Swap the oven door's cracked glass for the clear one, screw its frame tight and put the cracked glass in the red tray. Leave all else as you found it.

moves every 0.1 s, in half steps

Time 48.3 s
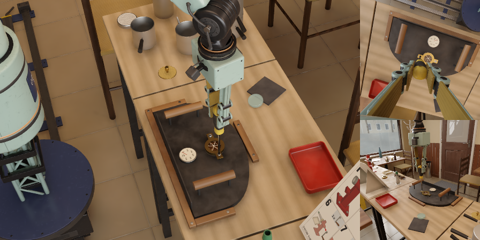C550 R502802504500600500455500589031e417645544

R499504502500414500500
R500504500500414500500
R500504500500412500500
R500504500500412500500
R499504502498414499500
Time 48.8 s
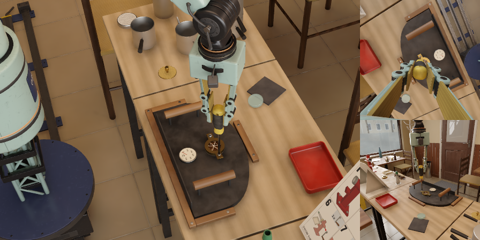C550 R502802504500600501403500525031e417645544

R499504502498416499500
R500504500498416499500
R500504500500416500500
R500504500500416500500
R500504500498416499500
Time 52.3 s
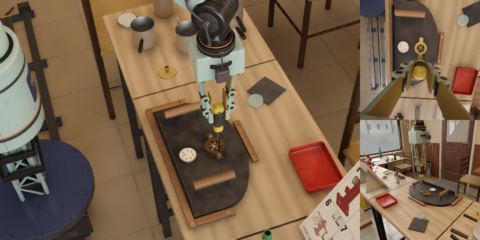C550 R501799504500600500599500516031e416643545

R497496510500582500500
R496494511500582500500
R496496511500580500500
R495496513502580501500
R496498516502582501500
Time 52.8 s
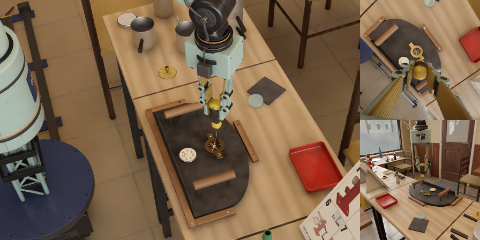C550 R500798507500600500583500445031e415642546

R495498518500582500500
R494498519500580500500
R494498519500580500500
R494500519502582501500
R494500519502582501500
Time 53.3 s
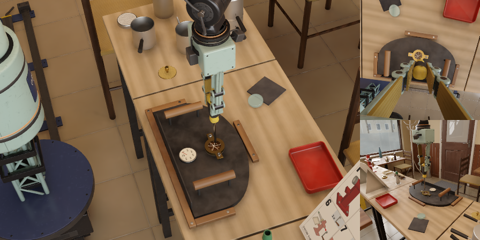C550 R499798512500600500524500403031e413640549

R494500519502582501500
R495498520500580500500
R495500520500580500500
R496500519500582500500
R495502518502582501500
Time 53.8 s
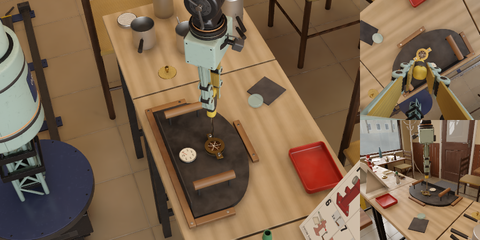C550 R497798517500600500452500412031e412639552

R495502518502582501500
R496502516502580501500
R497502514500582500500
R498502512500582500500
R497502510500582500500
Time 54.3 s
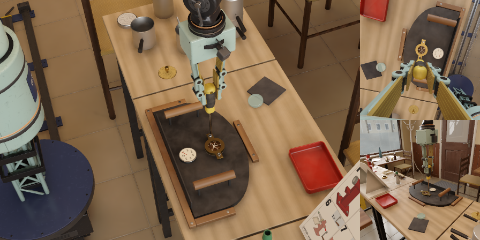C550 R496798521500600500405500469031e412638554

R498502508500582500500
R499504506500582500500
R500504504500582500500
R501506503500584500500
R500506500500584500500
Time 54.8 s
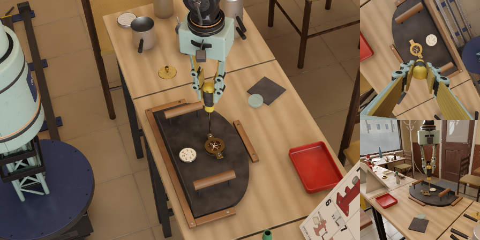C550 R496800522500600500409500542031e413638555

R501506498500582500500
R501506498500584500500
R500508500500584500500
R500506500500562500500
R500502500501530498500
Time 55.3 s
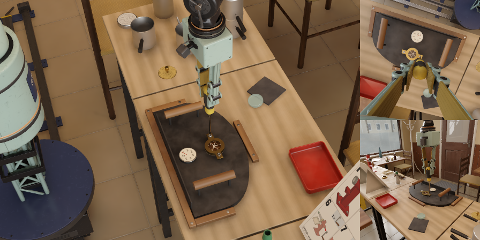C550 R496801522500600500459500591031e414639554

hold
hold
R500506500
R498514499499494502500
R500512500499468502500
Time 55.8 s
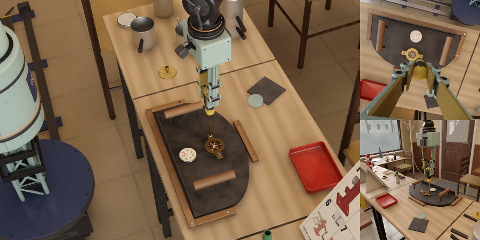C550 R496802522500600500462500592031e414639554

R499504502500436500500
R499504502500418500500
R499504502500414500500
R500504500500414500500
R500504500500414500500
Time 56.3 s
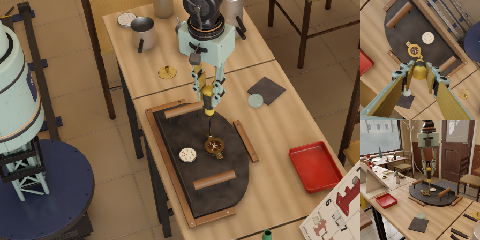C550 R496803522500600500412500547031e414639554

R500504500500414500500
R500504500500414500500
R500504500500414500500
R500504500500414500500
R500504500498414499500
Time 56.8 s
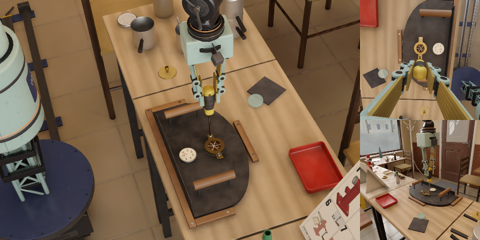C550 R496803522500600500404500472031e414639554

R500504500498414499500
R500504500500414500500
R500504500500414500500
R500504500500414500500
R498504499498414499500
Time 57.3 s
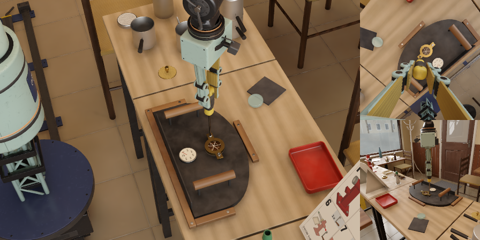C550 R496803522500600500450500413031e414639554

R500504500500414500500
R500504500500414500500
R500504500500414500500
R500504500500414500500
R501504498500414500500
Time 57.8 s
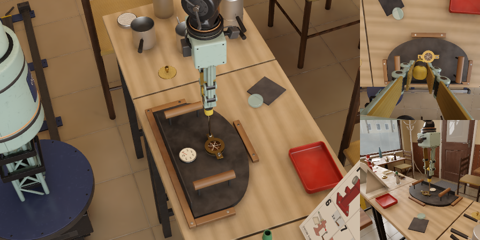C550 R495803522500600500525500403031e414639554

R500504500500414500500
R500504500500414500500
R500504500500414500500
R501504498500414500500
R500504500500414500500
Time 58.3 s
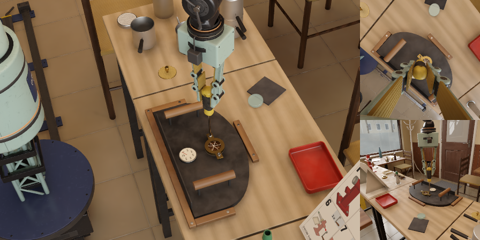C550 R495803522500600500581500442031e414639554

R500504500500414500500
R502504501500414500500
R501504498500414500500
R500504500500412500500
R500504500500414500500
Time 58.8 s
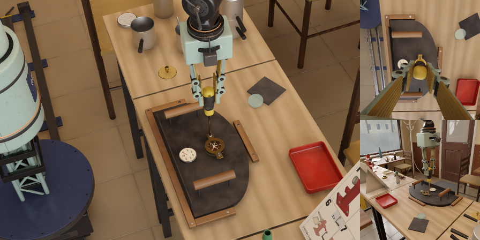C550 R496802522500600500599500515031e414639554

R500498500500438500500
R500488500
R501484498500518500500
R501490498500556500500
R500500500500578500500
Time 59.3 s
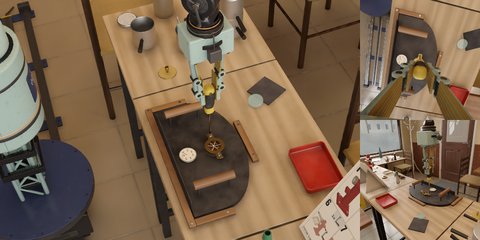C550 R496800522500600500595500531031e413638554

R500502500500582500500
R499498502500582500500
R500498500500582500500
R500500500500582500500
R500500500500582500500
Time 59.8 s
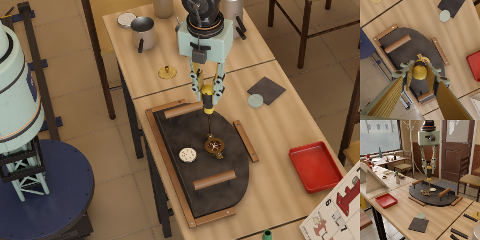C550 R496800522500600500591500458031e413638554

R499500502500582500500
R499500502500584500500
R499500502500582500500
R500500500500582500500
R500500500500582500500
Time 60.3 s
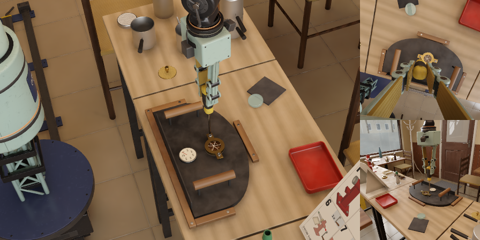C550 R495801522500600500544500410031e413638554

R500498500500584500500
R501498503500584500500
R501500503500582500500
R502500501500582500500
R500500500500582500500
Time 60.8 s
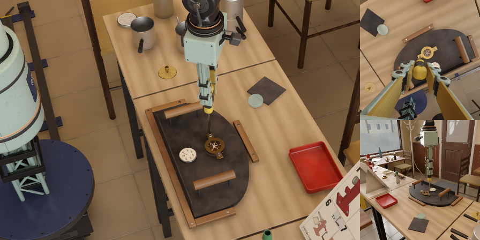C550 R496801523500600500463500407031e413638555

R500498500500582500500
R500500500500582500500
R502500501500584500500
R502500501501584498500
R502500501501582498500
